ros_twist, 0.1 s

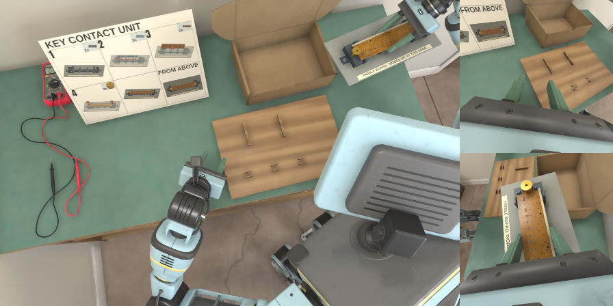R 509 -447 208, 14 64 -76, 98 -20 1, 53. L 535 157 155, 41 -64 -64, -84 -54 -1, 45. Base. Camera 348 254 1049, 19 -15 -97, -60 -80 1

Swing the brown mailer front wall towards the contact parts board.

right_twist: {linear: {x: 0.000, y: 0.000, z: 0.000}, angular: {x: 0.00, y: 0.00, z: 0.00}}
right_gripper: {position: 0.043}
left_twist: {linear: {x: 0.000, y: 0.000, z: 0.000}, angular: {x: 0.00, y: 0.00, z: 0.00}}
left_gripper: {position: 0.045}
cmd_vel: {linear: {x: 0.008, y: 0.022}, angular: {z: 0.01}}
